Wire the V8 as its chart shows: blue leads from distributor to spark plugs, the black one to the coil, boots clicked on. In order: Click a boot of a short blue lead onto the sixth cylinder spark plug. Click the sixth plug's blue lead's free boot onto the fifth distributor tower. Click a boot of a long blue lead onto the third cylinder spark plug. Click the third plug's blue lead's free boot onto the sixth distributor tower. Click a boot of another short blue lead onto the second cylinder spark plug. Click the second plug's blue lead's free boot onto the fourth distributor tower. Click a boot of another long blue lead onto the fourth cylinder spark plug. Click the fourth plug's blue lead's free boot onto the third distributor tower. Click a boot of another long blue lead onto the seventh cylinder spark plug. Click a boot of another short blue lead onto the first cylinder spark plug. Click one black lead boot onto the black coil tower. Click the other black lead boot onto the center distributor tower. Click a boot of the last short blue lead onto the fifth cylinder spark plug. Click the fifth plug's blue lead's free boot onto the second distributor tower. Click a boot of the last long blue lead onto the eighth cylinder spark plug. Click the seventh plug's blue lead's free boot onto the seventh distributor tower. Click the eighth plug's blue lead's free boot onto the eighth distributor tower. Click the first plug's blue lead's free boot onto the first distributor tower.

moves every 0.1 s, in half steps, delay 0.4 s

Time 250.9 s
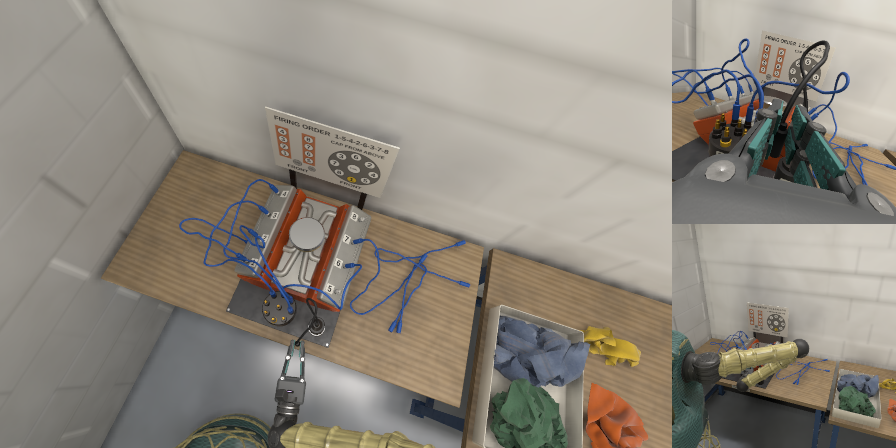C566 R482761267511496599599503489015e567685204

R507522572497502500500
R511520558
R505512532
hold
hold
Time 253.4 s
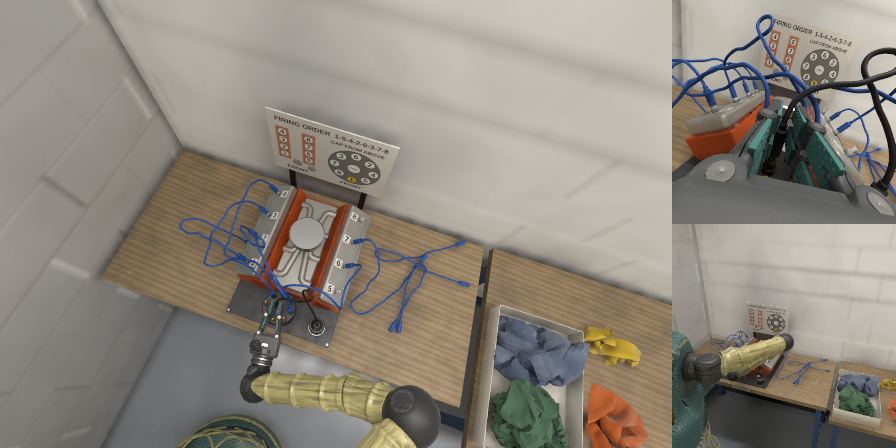C566 R467769295519500598598501481015e548692229

R497518497
R499520496
R499522498
hold
R499516496
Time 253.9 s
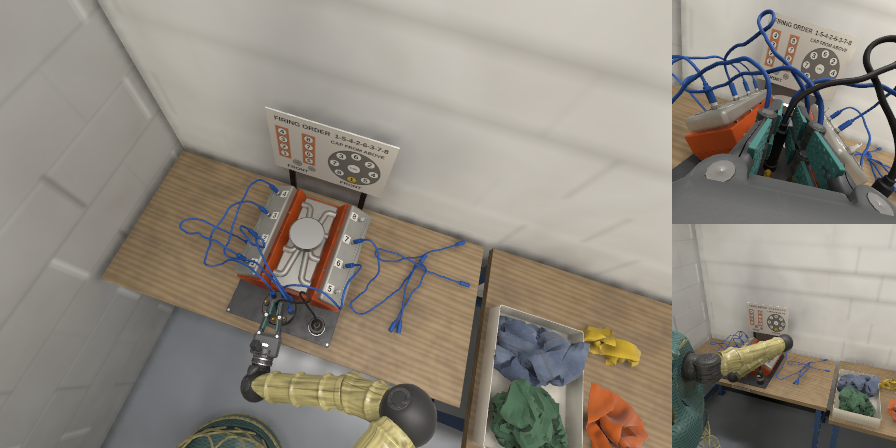C566 R466771296519499598598501481015e547693229

R499516496496498501500
hold
hold
R500506497
R500498497
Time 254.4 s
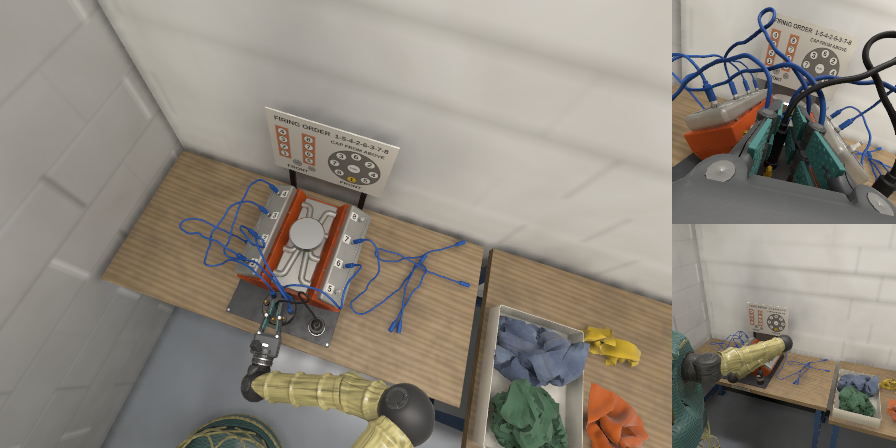C566 R466772296519498598598500481015e547694230

R500496497
hold
hold
R499498498
hold
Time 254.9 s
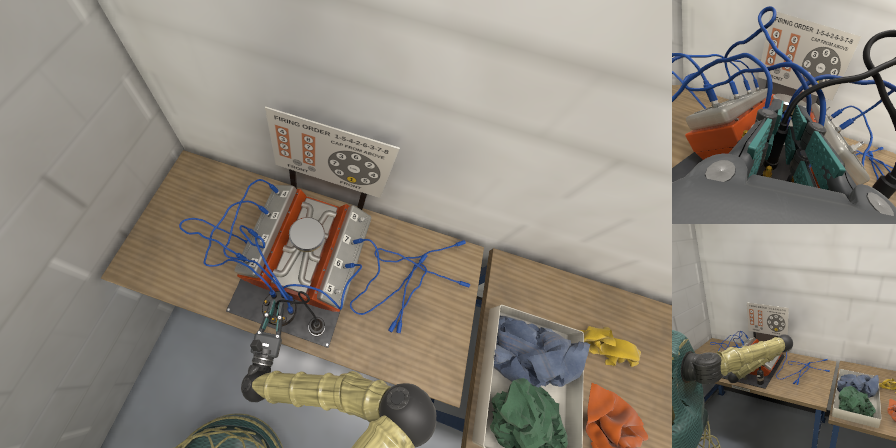C566 R466772296518500598598501482015e548693229

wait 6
R499500498500500500510
R499500498500500500509
hold
hold
R498498494
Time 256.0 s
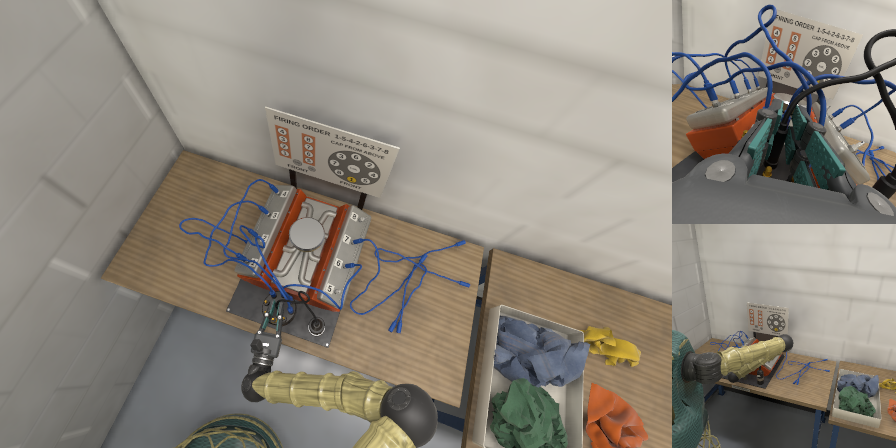C566 R467772296518501598598501482015e547693229

R495496465
R488494435
R484494420
R483494416
R484494407498502501500
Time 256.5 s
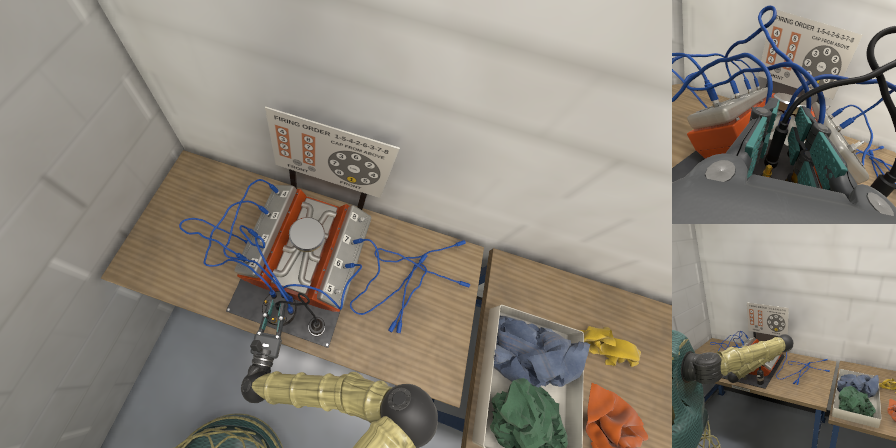C566 R466771293518501598598501482024e548693228

R498500402496502501500e529544459
R541512418491502505500e562526421
R587524440488504510500
R611530469489504509500
R621534490488506507500
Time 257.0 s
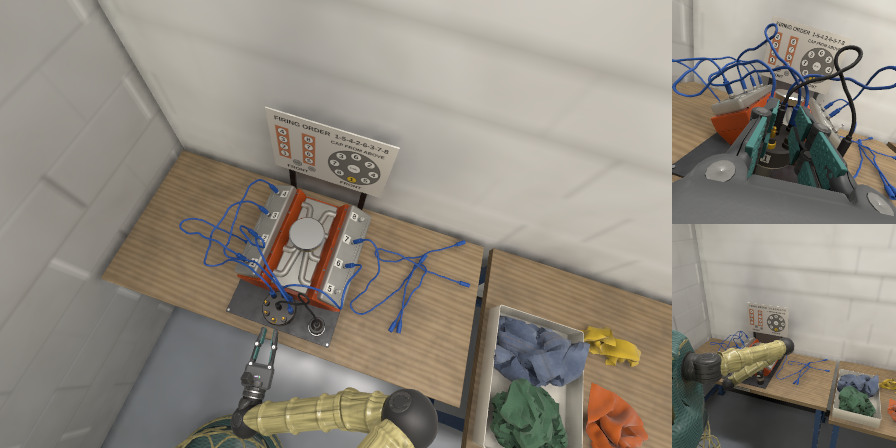C566 R462770271518503598598501482024e549698226

R623530506484512505500
R621526513480518504500
R616520522474522503500
R607516527467526504500
R592510528464528503500
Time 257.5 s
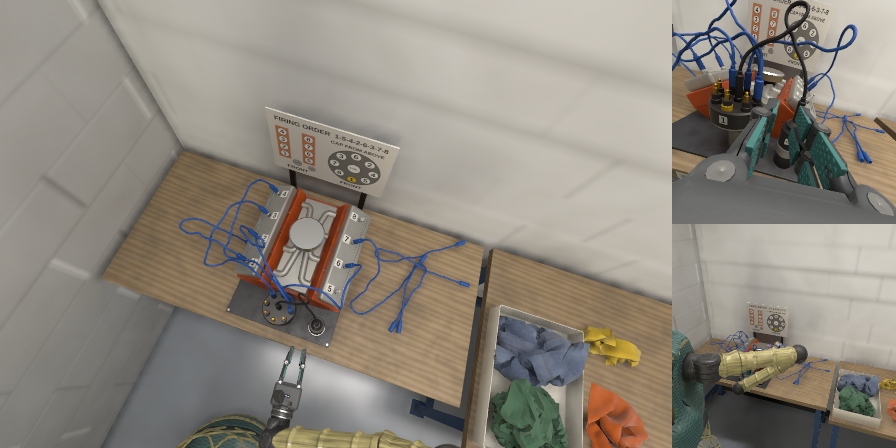C566 R488777261522515596597506477024e568695201

R579506528463528502500
R569504529464526503500
R566504531464524503500
R564502531464522506500
R561502531464522506500
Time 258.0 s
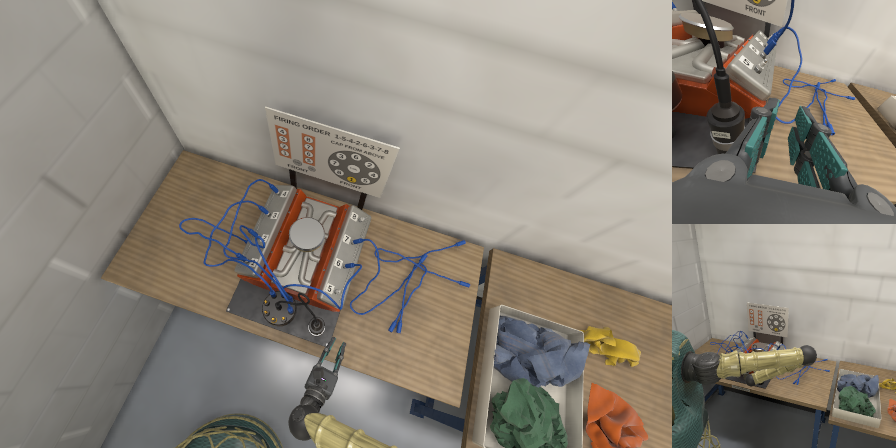C566 R517782267541540582589500455024e578684180

R562500532464520509500e494462515
R563502537464516513500
R566502537465512518500
R567504536466508522500
R569506537470502524500
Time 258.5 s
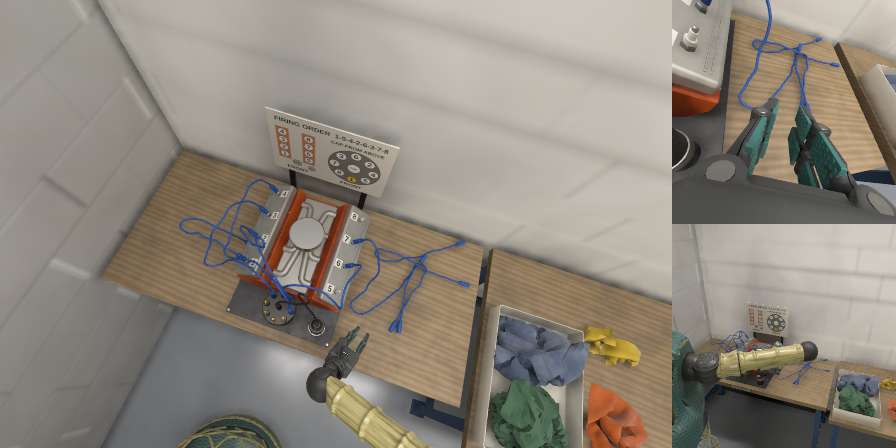C566 R537784275553568551578485439024e578674179

R566508537474500529500
R562510532477498529500
R557512529480496529500
R551516525483494529500
R546520525484494528500
